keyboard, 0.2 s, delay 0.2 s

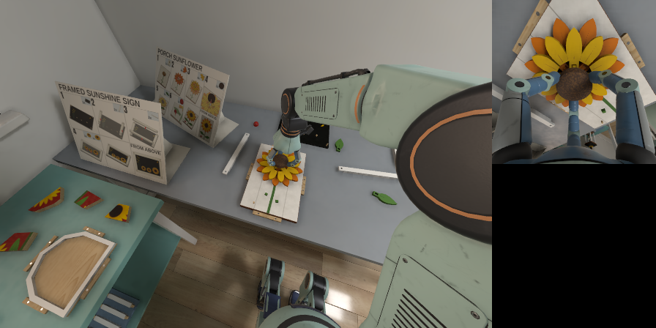R 133 509 365, -1 100 0, -4 0 -100, 50, tips 0 -32 146, 29 17 146, -29 16 146. Base. Camera 574, 0 83 56, 100 0 0

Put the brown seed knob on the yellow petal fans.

> f3 x15 index 1 -1 0 middle 1 0 0
